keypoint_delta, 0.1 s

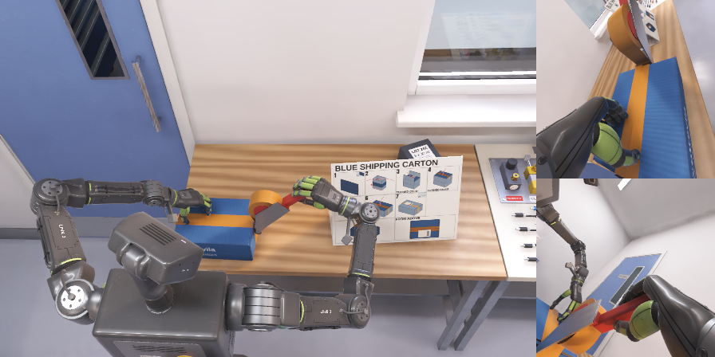R 3 1243 905, -82 39 42, -41 -91 4, 21, tips 15 22 125, 21 57 124, 4 60 124, -13 60 121, -28 59 109. L -339 1393 940, 0 100 1, -87 0 -49, 60, tips 14 -9 125, 21 -85 125, 4 -85 125, -12 -85 122, -27 -87 109. Base. Camera 2331, -5 79 62, 100 7 0

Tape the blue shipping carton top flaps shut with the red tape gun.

R499509500488478502503505500t504531491i500498499m500499499r500497500l500500500 L499507499514500508488499493t502494500i500500500m501499501r500500500l500501500 B500500500
